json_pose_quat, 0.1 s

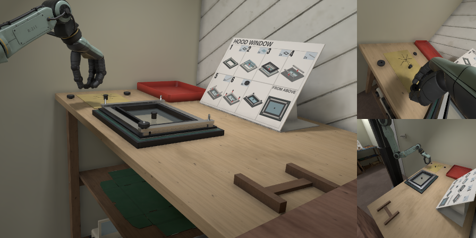R 489 283 87, 0 0 -100, 89 45 0, 21, tips 20 34 149, 27 75 150, 5 73 150, -16 67 145. Base. Camera 216 -880 283, 47 84 -26, 88 -48 5
{"arm": {"position": [0.489, 0.283, 0.087], "rotation": [0.000, 0.525, 0.851, 0.000], "gripper": 0.021, "thumb": [0.020, 0.034, 0.149], "index": [0.027, 0.075, 0.150], "middle": [0.005, 0.073, 0.150], "ring": [-0.016, 0.067, 0.145]}, "base": [0.000, 0.000, 0.000]}

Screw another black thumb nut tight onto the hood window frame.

{"arm": {"position": [0.527, 0.262, 0.100], "rotation": [0.000, 0.475, 0.880, 0.001], "gripper": 0.006, "thumb": [0.020, 0.044, 0.147], "index": [0.027, 0.072, 0.149], "middle": [0.005, 0.069, 0.149], "ring": [-0.016, 0.067, 0.146]}}
